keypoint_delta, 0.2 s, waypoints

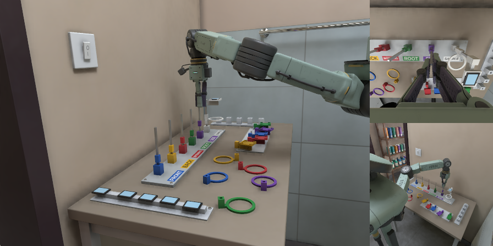R 52 170 1076, 0 100 0, 37 0 93, 4. Base. Camera 324, -1 22 97, 100 5 0

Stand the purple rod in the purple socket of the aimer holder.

R500513500502500504498500496
